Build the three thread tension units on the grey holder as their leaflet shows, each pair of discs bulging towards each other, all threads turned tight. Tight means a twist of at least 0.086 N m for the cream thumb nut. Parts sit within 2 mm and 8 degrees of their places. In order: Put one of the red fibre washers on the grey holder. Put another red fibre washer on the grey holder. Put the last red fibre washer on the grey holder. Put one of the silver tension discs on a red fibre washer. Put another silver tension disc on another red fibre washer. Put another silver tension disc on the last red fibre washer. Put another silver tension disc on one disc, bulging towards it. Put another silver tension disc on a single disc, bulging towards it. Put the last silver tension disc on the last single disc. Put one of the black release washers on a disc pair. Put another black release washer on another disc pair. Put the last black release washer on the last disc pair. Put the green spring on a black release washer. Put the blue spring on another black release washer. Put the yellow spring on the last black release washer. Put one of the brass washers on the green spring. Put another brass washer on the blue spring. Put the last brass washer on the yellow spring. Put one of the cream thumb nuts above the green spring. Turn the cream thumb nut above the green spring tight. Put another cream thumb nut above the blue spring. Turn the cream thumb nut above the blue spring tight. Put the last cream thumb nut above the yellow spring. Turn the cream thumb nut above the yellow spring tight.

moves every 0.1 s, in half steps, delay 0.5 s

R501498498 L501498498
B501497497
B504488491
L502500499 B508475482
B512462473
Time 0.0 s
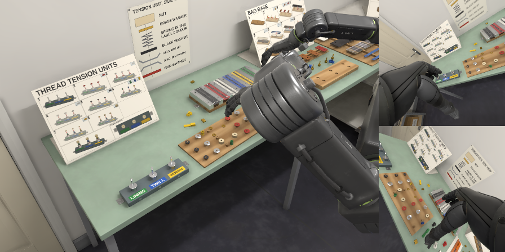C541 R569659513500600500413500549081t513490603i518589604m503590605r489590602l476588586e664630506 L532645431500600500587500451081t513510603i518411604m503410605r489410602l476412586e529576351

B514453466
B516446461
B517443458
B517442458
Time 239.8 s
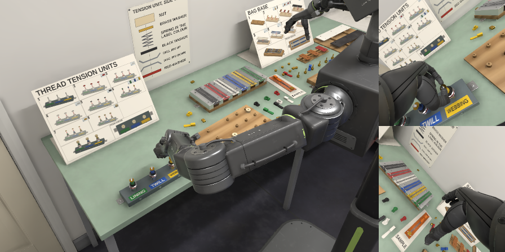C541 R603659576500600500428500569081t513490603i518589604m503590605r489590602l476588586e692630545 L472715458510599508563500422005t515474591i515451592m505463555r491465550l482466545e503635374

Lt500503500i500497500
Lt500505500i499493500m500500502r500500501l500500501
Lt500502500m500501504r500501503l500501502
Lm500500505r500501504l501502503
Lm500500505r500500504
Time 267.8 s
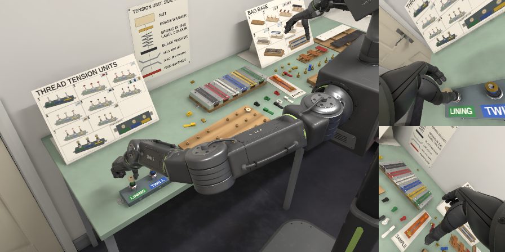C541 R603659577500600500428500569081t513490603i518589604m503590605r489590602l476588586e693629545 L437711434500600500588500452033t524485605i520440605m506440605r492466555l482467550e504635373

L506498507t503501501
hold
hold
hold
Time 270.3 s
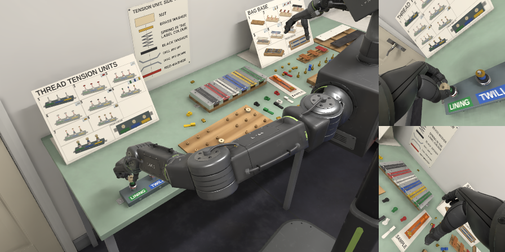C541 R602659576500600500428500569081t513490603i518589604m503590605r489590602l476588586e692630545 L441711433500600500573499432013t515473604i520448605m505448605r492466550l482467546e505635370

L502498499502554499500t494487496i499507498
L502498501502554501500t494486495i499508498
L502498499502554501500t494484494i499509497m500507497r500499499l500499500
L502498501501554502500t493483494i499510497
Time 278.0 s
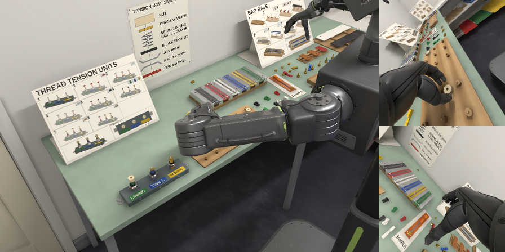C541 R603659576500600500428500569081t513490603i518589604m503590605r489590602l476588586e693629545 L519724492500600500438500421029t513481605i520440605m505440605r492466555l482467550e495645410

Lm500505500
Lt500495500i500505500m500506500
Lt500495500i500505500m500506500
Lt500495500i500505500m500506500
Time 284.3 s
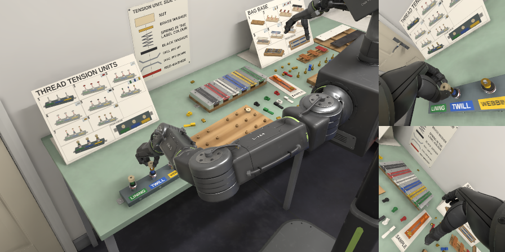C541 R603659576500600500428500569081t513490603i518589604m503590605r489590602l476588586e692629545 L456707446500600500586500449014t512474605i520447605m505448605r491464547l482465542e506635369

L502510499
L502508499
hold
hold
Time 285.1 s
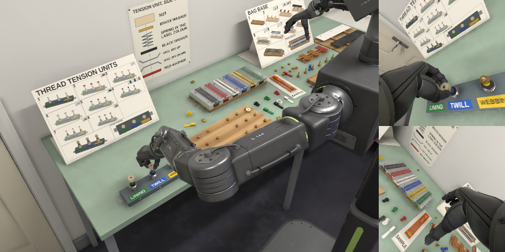C541 R603659576500600500428500569081t513490603i518589604m503590605r489590602l476588586e692629545 L456710445499600500586500449014t513474605i520447605m506448606r491464547l482465542e505636370

L502500499500574500500
L502500499501576502500
L500500500501574502500t501493499i499505499m500504499
L500500500502556501500t500498500i500502500m500502500
Lt500501500i500499500m500499500
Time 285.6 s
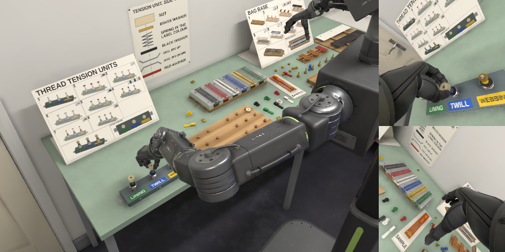C541 R603659576500600500428500569081t513490603i518589604m503590605r489590602l476588586e692629545 L457710445500600499579499438014t513473604i520447605m506448606r491464547l482465542e506636369

Li500498500m500498500
Lt500501500i500497500m500497500
L502500499t500502500i500497500m500497500
Lt501505500i500495500m500494500r500501501l500500501
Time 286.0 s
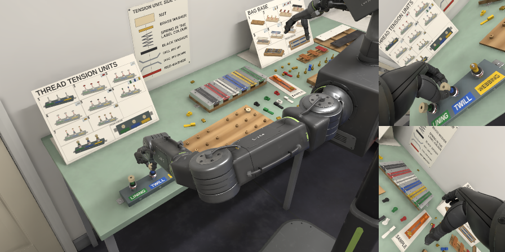C541 R603659576500600500428500569081t513490603i518589604m503590605r489590602l476588586e692629545 L456710445500600499549499413014t512474605i520447606m506447606r491464547l482465542e506636369

Lt501505500l501502502
Lm500497500r500500504l500501504
Lr500501503l500501503
Lr500501506
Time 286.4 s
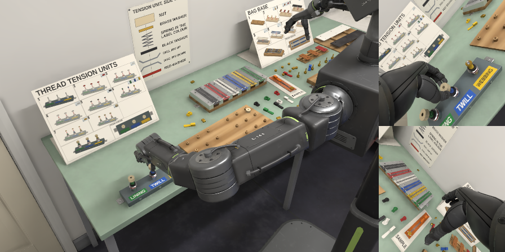C541 R603659576500600500428500569081t513490603i518589604m503590605r489590602l476588586e692629545 L456710445500600500540500408018t512476605i520445606m506445606r491464547l482465542e505636370

Lm500501499l501501504
L498498501t500501499i500499499m500499499r500500504
L480498510500498500500i500499500
L462498521500494500500t500501500e479498537
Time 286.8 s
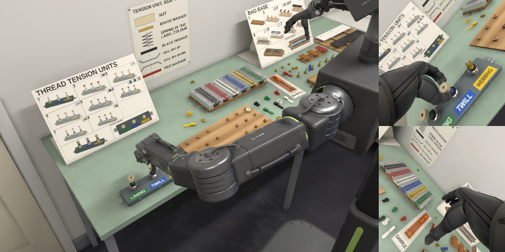C541 R603659576500600500428500569081t513490603i518589604m503590605r489590602l476588586e692629545 L456710445500600500540500408028t513481605i520441606m506440606r491465549l482467545e505636370

L457498533500492500500e474496549
L463498540500490500500
L485498544501490502500
L506498544501490502500t501496499
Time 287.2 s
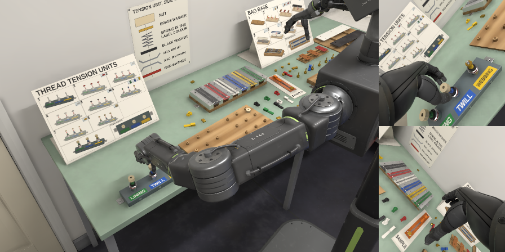C541 R603659576500600500428500569081t513490603i518589604m503590605r489590602l476588586e692629545 L456710445500600500540500408029t513481604i520440605m506440605r491466555l482468549e505636370

L530498531501490502500
L541496513501490502500
L543498490500490500500
L534498472500490500500
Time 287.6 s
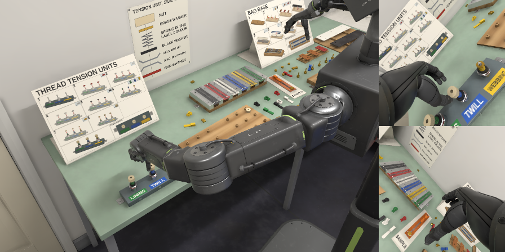C541 R602659576500600500428500569081t513490603i518589604m503590605r489590602l476588586e692630545 L450710450500600500544500410033t511485605i520439606m506439605r491466555l482468550e501636377

L513500459500490500500
L495500454500490500500t499503501
L474500462500492500500
L459500474500492500500t495505501
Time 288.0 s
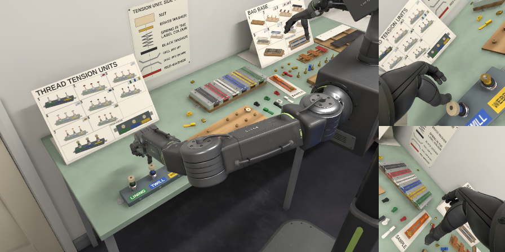C541 R603659576500600500428500569081t513490603i518589604m503590605r489590602l476588586e693629545 L454710455500600500548500413030t513481604i520439606m506439605r491466555l482468550e501635377

L453502497500492500500t491504501
L455502519500490500500t490499500
L473502537500490500500t491493499
L498500544500490500500t496492499
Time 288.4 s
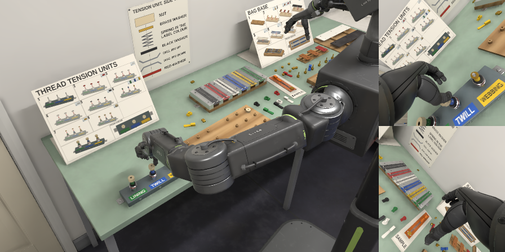C541 R603659576500600500428500569081t513490603i518589604m503590605r489590602l476588586e693630545 L456710450500600500553500415027t518479604i520439606m506439605r491466555l482468550e504635372

L523498535501490502500t499495499
L538496518501490502500t503498500
L542496494501490502500
L537498475500490500500t503500500
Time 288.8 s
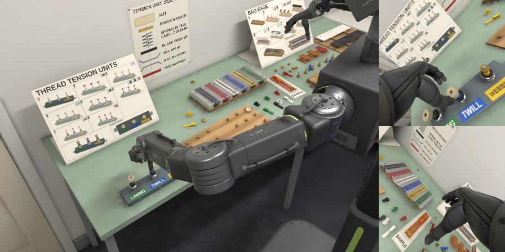C541 R603659576500600500428500569081t513490603i518589604m503590605r489590602l476588586e692630545 L450710449500600500557500418037t511488605i520439606m506439605r491466555l482468550e502635376

L520500461500490500500
L501502454500490500500t501504500
L480502458500492500500t498505501
L464502469500492500500t496506501e497494503
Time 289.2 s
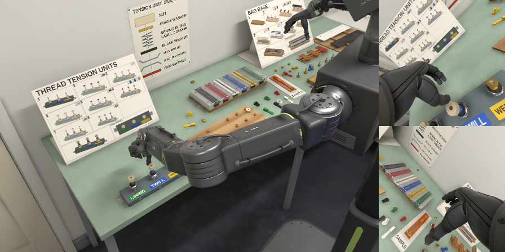C541 R603659576500600500428500569081t513490603i518589604m503590605r489590602l476588586e693629545 L452710454499600500562500421030t510481604i520439606m506439605r491466555l482468550e501635377

L454500490500492500500t491505501
L453502511500490500500t491500500
L468500532500490500500t491493499
L489500543500490500500t495491499
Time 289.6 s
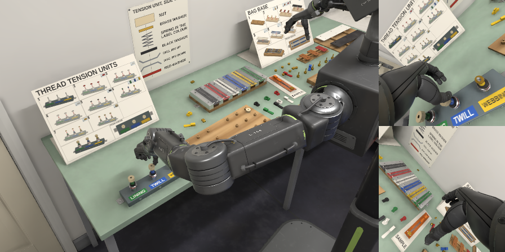C541 R603659576500600500428500569081t513490603i518589604m503590605r489590602l476588586e693630545 L455710450499600500566500425027t519479604i520439606m506439605r491466555l482468550e504635372

L515496537501490502500t498492499
L534496524501490502500t502496500
L542496502501490502500t504499500
L541498482500490500500
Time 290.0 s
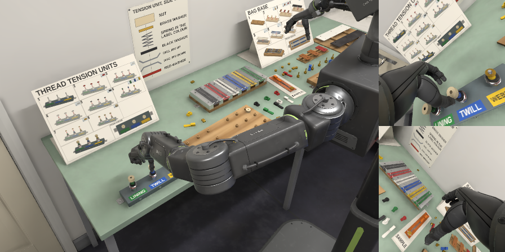C541 R603659576500600500428500569081t513490603i518589604m503590605r489590602l476588586e692630545 L449710448500600500569500428038t512490605i520439606m506439605r491466555l482468550e502634376

L526500466502490499500t503502500
L510500454502490499500t501505501
L487500454500490500500t499506501
L469502463500492500500t496506501
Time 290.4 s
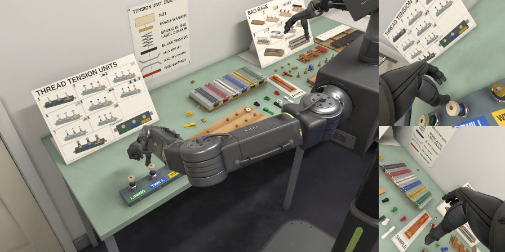C541 R603659576500600500428500569081t513490603i518589604m503590605r489590602l476588586e693629545 L451710453499600499573500432029t510481604i520439606m506439605r491466555l482468550e501635377

L455502482500492500500t492505500
L451502504500492500500t491499500
L464502527500490500500t491493499
L484500540500490500500t496491499
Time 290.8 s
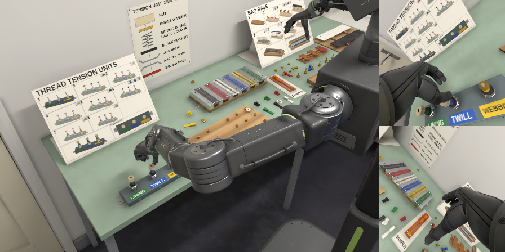C541 R603659576500600500428500569081t513490603i518589604m503590605r489590602l476588586e693629545 L455710450499600500577501436028t518479604i520439606m506439605r491466555l482468550e504635372

L512498540500490500500t499493499
L531496529500490500500t502497500
L541496507500490500500t503500500
L542498488500490500500
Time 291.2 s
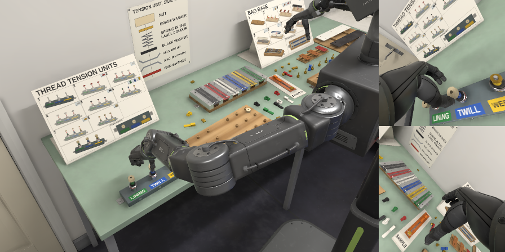C541 R603659576500600500428500569081t513490603i518589604m503590605r489590602l476588586e692630545 L449710447500600500580500440038t512489605i520439606m506439605r491466555l482468550e502635375

L531502468500490500500t502502500
L521502457500490500500t501504501
L517500458t498505501
L519500465t496505501
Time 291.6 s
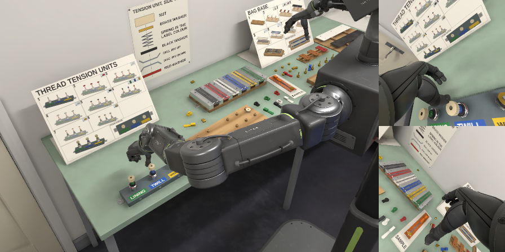C541 R603659576500600500428500569081t513490603i518589604m503590605r489590602l476588586e693629545 L450710453500600500583500444030t510481604i520439606m506439605r491466555l482468550e501636378

L514500477t494504500
Lt497501500
Lt499499500
L504498499t500498500
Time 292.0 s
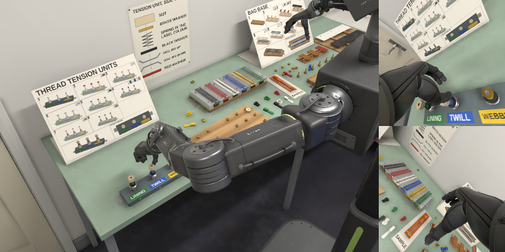C541 R603659576500600500428500569081t513490603i518589604m503590605r489590602l476588586e693629545 L454710449500600500586500449028t518480604i520439606m506439605r491466555l482468550e503636373

hold
Lt501499500
L498498499
L477498494
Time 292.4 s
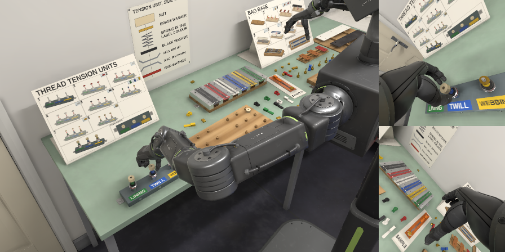C541 R603659576500600500428500569081t513490603i518589604m503590605r489590602l476588586e692630545 L456710445500600500586500449032t512484605i520439606m506439605r491466555l482468550e505636371

L457498494e488494518
L444498499
L447498511
L463498529
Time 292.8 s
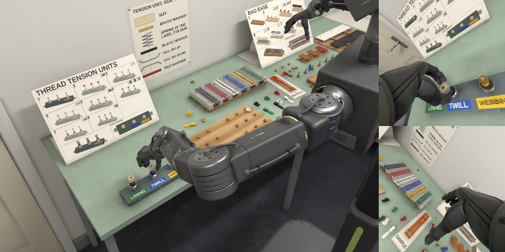C541 R603659576500600500428500569081t513490603i518589604m503590605r489590602l476588586e692629545 L457710446500600500586500449031t512482605i520439606m506439605r491466555l482468550e505636370

L482500540t501496499
L508498541t501497499
L530498533t501498500
L543498513t500500501
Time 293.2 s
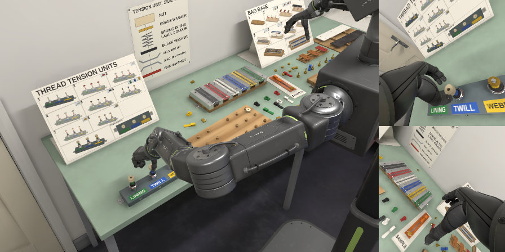C541 R603659576500600500428500569081t513490603i518589604m503590605r489590602l476588586e692630545 L451710445500600500586500449034t512485605i520439606m506439605r491466555l482468550e503635374

L546498493t500501500
L534500472t500502500
L517500458
L495500454t497506501
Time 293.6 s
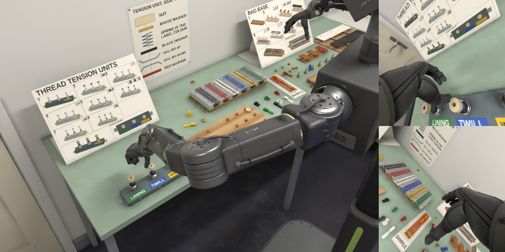C541 R602659576500600500428500569081t513490603i518589604m503590605r489590602l476588586e692630545 L448710451500600500586500449030t513481604i520439606m506439605r491466555l482468550e501635378

L474500460t495506501
L458502477t491505500
L451502497
L463502523t492493499
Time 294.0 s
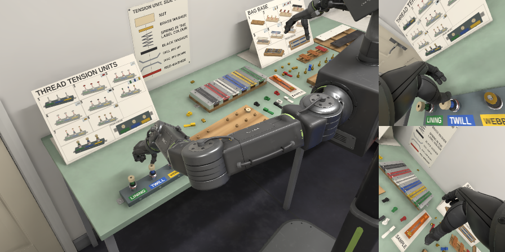C541 R603659576500600500428500569081t513490603i518589604m503590605r489590602l476588586e693629545 L454710451500600500586500449026t515478604i520439606m506439605r491466555l482468550e503635375

L482500540t496493499e480496541
L510498543t500496500e485494534
L530496533t503498500
L543496513t504499500
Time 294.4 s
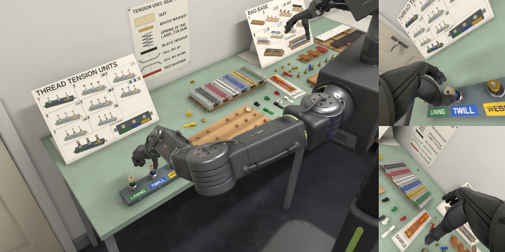C541 R603659576500600500428500569081t513490603i518589604m503590605r489590602l476588586e692630545 L451710445500600500586500449038t514490605i520439606m506439605r491466555l482468550e503636374

L543498492t504501500
L534500472t503503501
L519500457t501505501
L495500454
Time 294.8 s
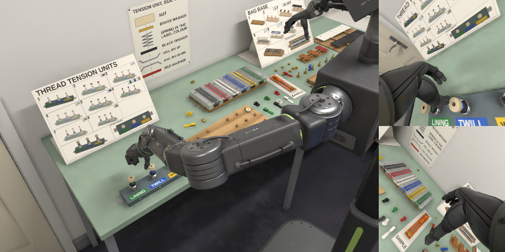C541 R602659576500600500428500569081t513490603i518589604m503590605r489590602l476588586e692630545 L448711451500600500586500449031t509482604i520439606m506439605r491466555l482468550e501635379

L474500460t496505501
L459502479t492504501
L452502499
L461502524t492493499
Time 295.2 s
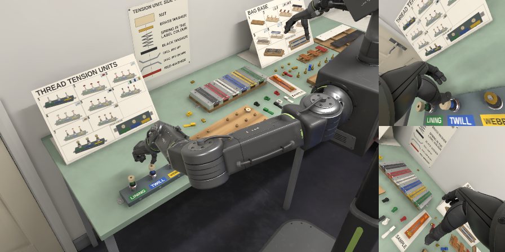C541 R603659576500600500428500569081t513490603i518589604m503590605r489590602l476588586e693630545 L454710451500600500586500449027t516479604i520439606m506439605r491466555l482468550e502635375

L480500541t496492499
L508498541t499494499
L530496533t502497500
L543496513t503499500
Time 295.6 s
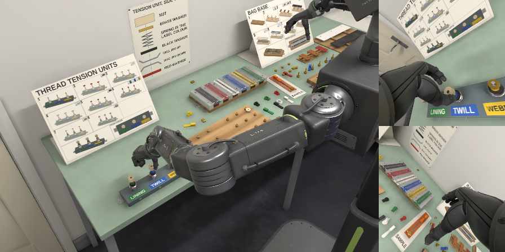C541 R603659576500600500428500569081t513490603i518589604m503590605r489590602l476588586e692630545 L451710445500600500586500449039t515490605i520439606m506439605r491466555l482468550e503635374

L545498491t503501500
L534500472
L521500459t501505500
L519500457t498506501
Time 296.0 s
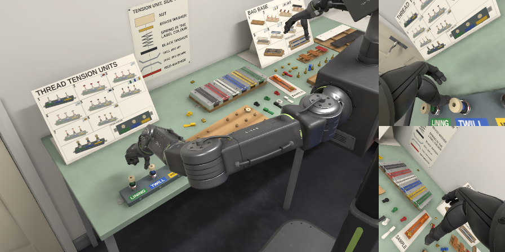C541 R602659576500600500428500569081t513490603i518589604m503590605r489590602l476588586e692630545 L448711451500600500586500449030t509482604i520439606m506439605r491466555l482468550e501635378

L519500465t496506501
L516500477t493505500
L511500488t496501500
Lt499499500
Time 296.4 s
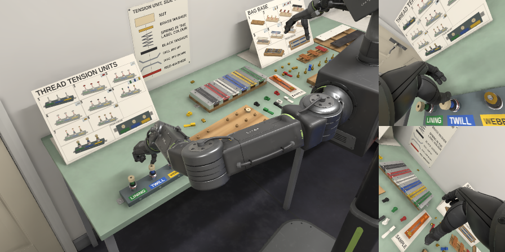C541 R603659576500600500428500569081t513490603i518589604m503590605r489590602l476588586e693630545 L454711451500600500586500449026t516478604i520439606m506439605r491466555l482468550e503636375

Lt501497500
Lt501498500
hold
L502500499
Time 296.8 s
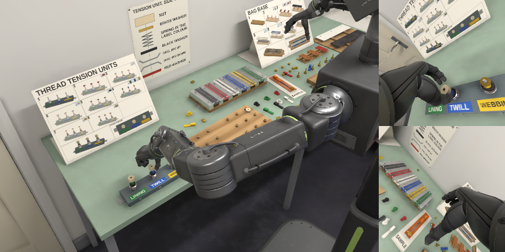C541 R603659576500600500428500569081t513490603i518589604m503590605r489590602l476588586e692630545 L456711446500600500586500449033t512485605i520439606m506439605r491466555l482468550e505636371

L504500513
L504500528
L494500531
L481498520
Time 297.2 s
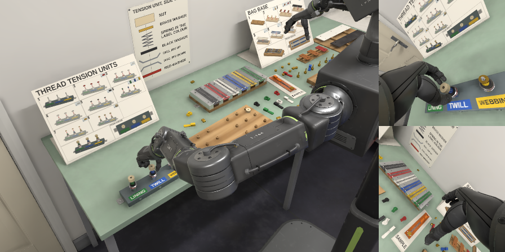C541 R603659576500600500428500569081t513490603i518589604m503590605r489590602l476588586e692630545 L457711445500600500586500449031t512482605i520439606m506439605r491466555l482468550e505636370

L480498497
L485498475
L482498466
L477498463t497498499
L493500469t495496499
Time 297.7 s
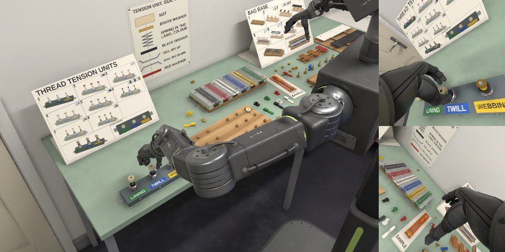C541 R603659576500600500428500569081t513490603i518589604m503590605r489590602l476588586e692630545 L456711449500600500586500449031t512482605i520439606m506439605r491466555l482468550e503636374

L515500479t495494499
L532500497t497494499
L535498515t500499500e497494503
L525498530
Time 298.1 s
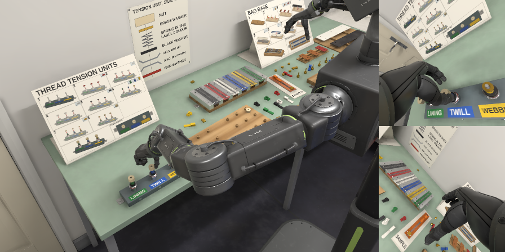C541 R603659576500600500428500569081t513490603i518589604m503590605r489590602l476588586e692630545 L454711447500600500586500449035t517486605i520439606m506439605r491466555l482468550e504636372

L511498538
L492498531
L478498519
L479498493t501501500
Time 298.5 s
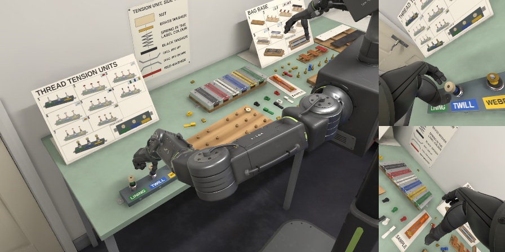C541 R602659576500600500428500569081t513490603i518589604m503590605r489590602l476588586e692630545 L455711444500600500586500449029t511481604i520439606m506439605r491466555l482468550e505636370

L487498475
L481498464
L477500463t497497500
L493500469t495496500
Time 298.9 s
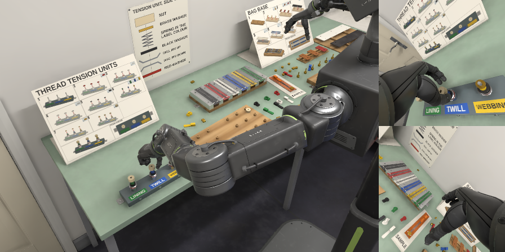C541 R603659576500600500428500569081t513490603i518589604m503590605r489590602l476588586e692630545 L456711449500600500586500449030t512481604i520439606m506439605r491466555l482468550e503635374

L515500479t495493500
L532500497
L535498515t500499500
L525498530t501501500
